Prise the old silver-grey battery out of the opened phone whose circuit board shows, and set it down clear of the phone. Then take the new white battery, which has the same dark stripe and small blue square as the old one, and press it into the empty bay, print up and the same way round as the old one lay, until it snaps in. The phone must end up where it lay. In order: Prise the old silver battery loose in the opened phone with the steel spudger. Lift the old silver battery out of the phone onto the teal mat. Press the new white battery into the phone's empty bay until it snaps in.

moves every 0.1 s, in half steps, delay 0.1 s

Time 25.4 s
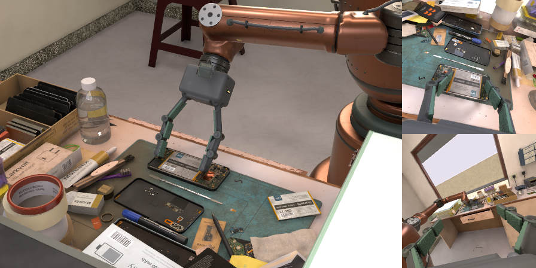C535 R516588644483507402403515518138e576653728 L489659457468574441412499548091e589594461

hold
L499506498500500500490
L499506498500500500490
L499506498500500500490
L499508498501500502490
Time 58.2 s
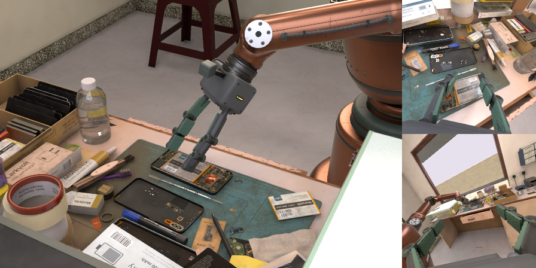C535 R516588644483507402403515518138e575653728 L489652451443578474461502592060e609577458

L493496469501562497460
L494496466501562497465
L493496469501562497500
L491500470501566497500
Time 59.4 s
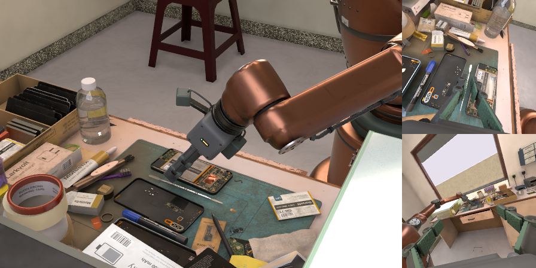C535 R516588644483507402403515518138e575653728 L487655441450582529550500587012e600594457

hold
hold
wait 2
L500504500
L500508500
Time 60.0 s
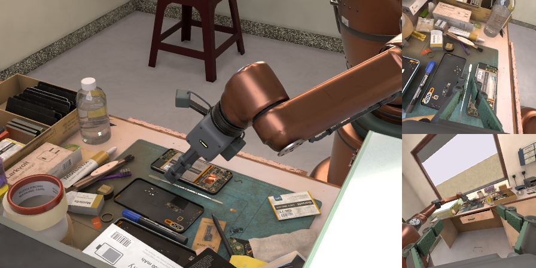C535 R516588644483507402403515518138e575653728 L487655440450582529550500586012e599594457

L500512500500498500500
L502514499
L502514499
L502514499
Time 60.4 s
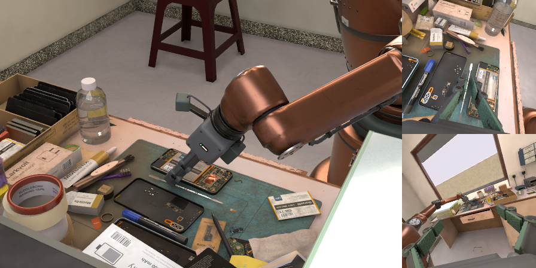C535 R516588644483507402403515518138e575653728 L487658440450582529550500587012e599595457

L500514500e498498501
L501514502
L501496502e500500500
hold
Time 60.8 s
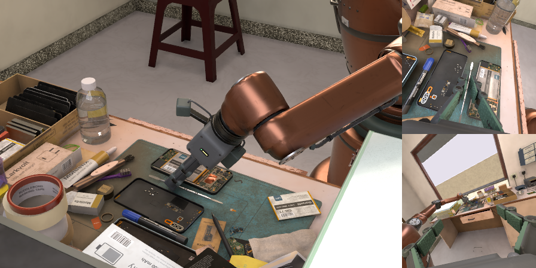C535 R516588644483507402403515518138e575653728 L487660440450582529550500587011e599595457

hold
hold
hold
L500500500
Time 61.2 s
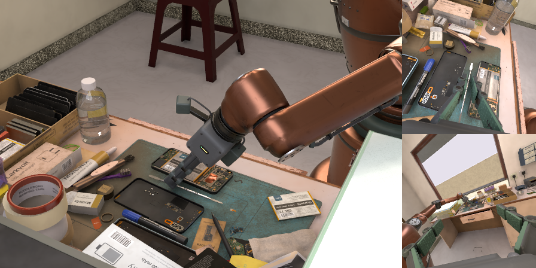C535 R516588644483507402403515518138e575653728 L487658440450582529550500587012e599595457

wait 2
L500500500
L500504500
L500506500
L500508500
hold
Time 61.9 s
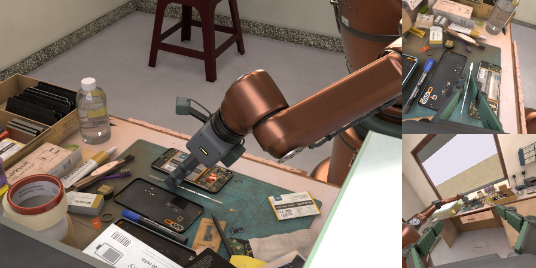C535 R516588644483507402403515518138e575653728 L487659440450582529550500587012e599596457

hold
hold
L500500500500500500488
hold
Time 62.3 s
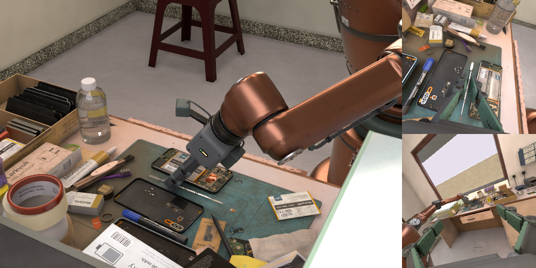C535 R516588644483507402403515518138e575653728 L487659440450582529550500587011e599596457

hold
hold
hold
hold
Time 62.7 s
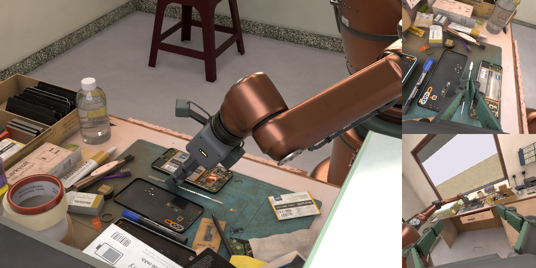C535 R516588644483507402403515518138e575653728 L487660440450582529550500587003e599596457

hold
hold
hold
L501498502
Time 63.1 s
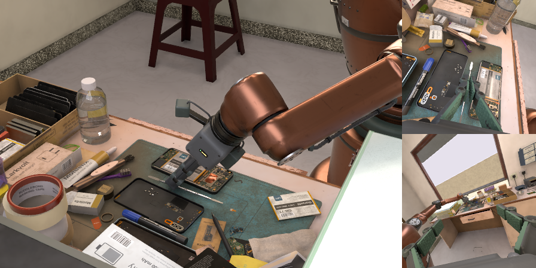C535 R516588644483507402403515518138e575653728 L487660440450582529550500587002e599596457

L501494502499500498500
L501484502497500495500
L501470502494500490500
L502456503488500479500
L507448503484502473500
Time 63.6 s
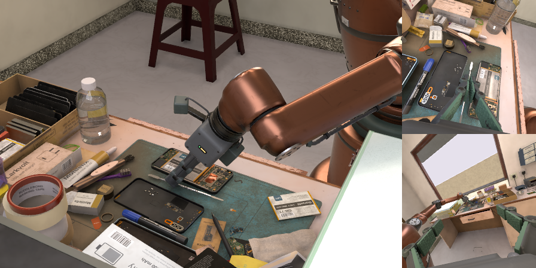C535 R516588644483507402403515518138e575653728 L487658440452583528550500587002e598595457

L515448505478502464500
L525454506476502461500
L530462508473502458500
L532470506473502458500
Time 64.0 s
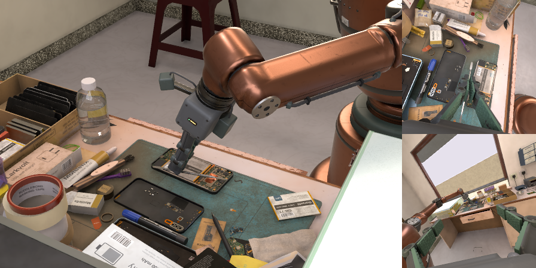C535 R516588644483507402403515518138e575653728 L488650441468593519551500586002e591591460

L531476509474502457500
L530478510474502457500
L529480513474502457500
L527482514474502457500
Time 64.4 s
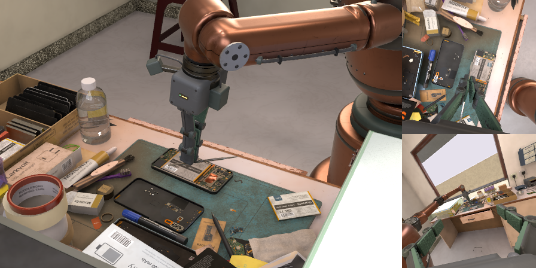C535 R516588644483507402403515518138e575653728 L494645443494600503552501586002e580587466

L525484515474502457500
L524486513474502457500
L524490516474502457500
L524492516474502457500
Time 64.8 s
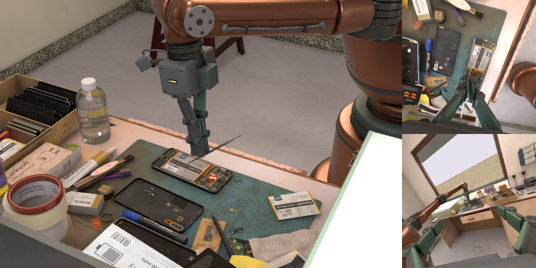C535 R516588644483507402403515518138e575653728 L498643444515598490553501585002e572585471

L519500516476504461500
L514506512479504466500
L508514509485502474500
L504518507489500481500
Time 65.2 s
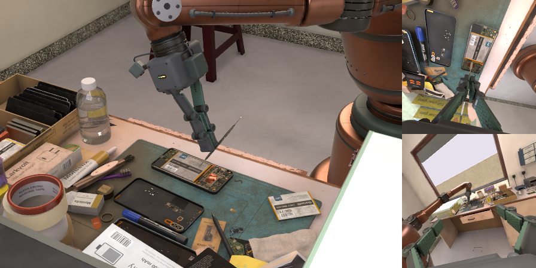C535 R516588644483507402403515518138e575653728 L501642447536590477554500584002e563585478

L500516504
hold
hold
L500500500
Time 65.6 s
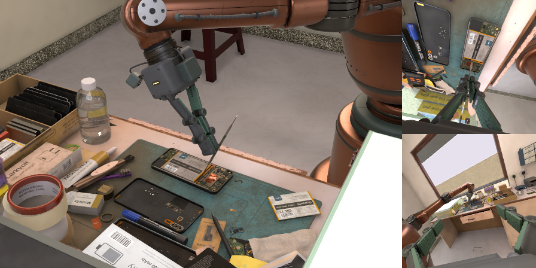C535 R516588644483507402403515518138e575653728 L501645448544586472554500584002e558587482

hold
hold
L498504501501500502500
L498510501502500503500
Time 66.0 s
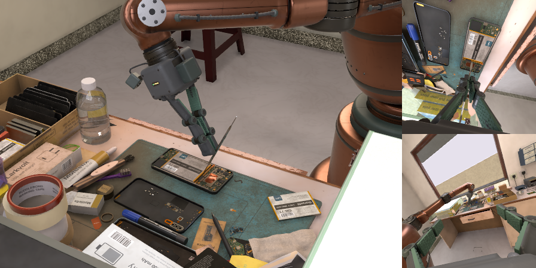C535 R516588644483507402403515518138e575653728 L501645448543586472554500584002e558587482

L500512500503500505500
L502512499503500505500
L503510498503500505500
L503510501504500507500
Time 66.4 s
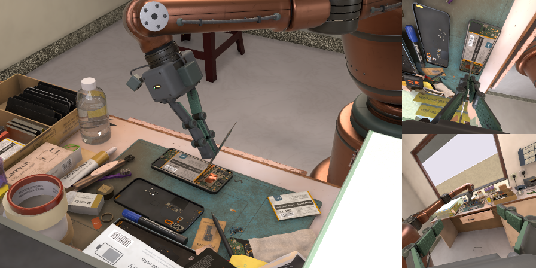C535 R516588644483507402403515518138e575653728 L501647448541587473554500584002e559588481

L504508500505500509500
L505508497507500512500
L507508496511500514500
L509510495513500518500
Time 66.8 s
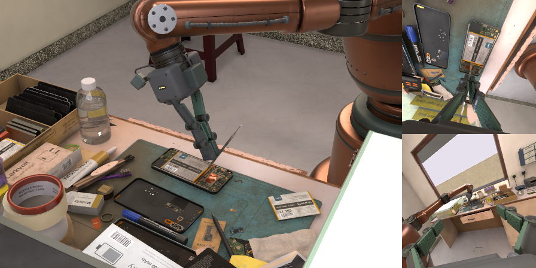C535 R516588644483507402403515517138e575653728 L502648447535591477554501584002e565588476

L510510494514500520500
L509510495513500518500
L505508497510500513500
hold
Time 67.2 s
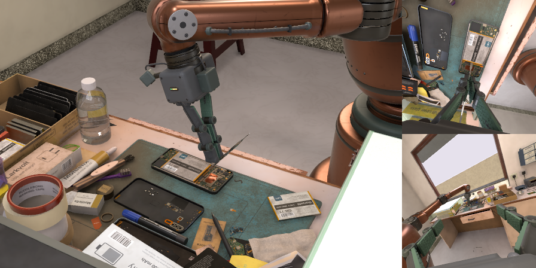C535 R516588644483507402403515517138e575653728 L504648446527595483554500584002e571587471

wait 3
L498504501
L498502501500502500500
L497500502497502495500
L495498503495500491500
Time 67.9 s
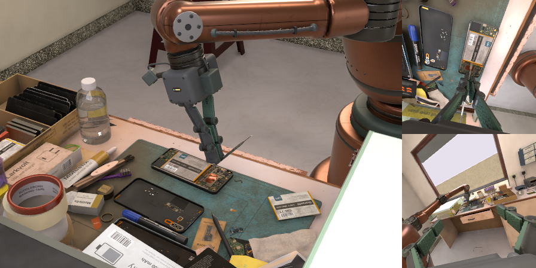C535 R516588644483507402403515518138e575653728 L504648446525595484554500584002e573587470

L491498505492500486500
L491498508491500485500
L491498508488500484500
L491502505488500484500
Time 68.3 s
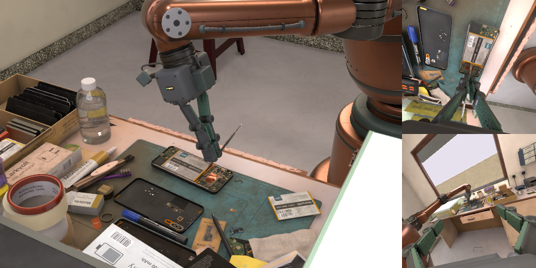C535 R516588644483507402403515518138e576653728 L503647447531593480554500584003e568587474

L491498505488500484500
L491496508488500484500
L491498508489500486500
L490498506491500485500
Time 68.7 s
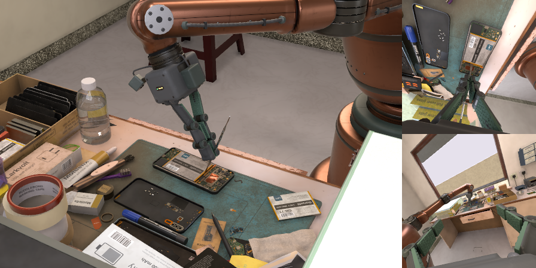C535 R516588644483507402403515518138e575653728 L501648448540588474554500584002e561588479

L491498505491500485500
L493498504492502486500
L496498505492502491500
hold
